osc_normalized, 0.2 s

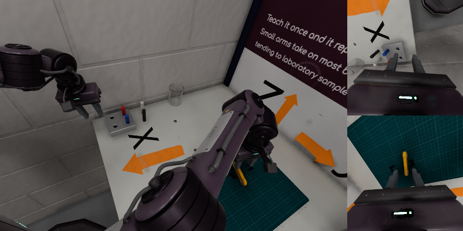R 502 -586 864, 5 -16 -99, -47 87 -17, 38. L 470 -39 934, 17 -8 -98, -45 88 -15, 38. Camera 149 -392 1378, 68 14 -72, 29 -95 9

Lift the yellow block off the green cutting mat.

[-0.003, 0.002, 0.001, 0.000, 0.000, 0.000, 0.31, 0.000, 0.000, 0.000, 0.000, 0.000, 0.000, 0.30]
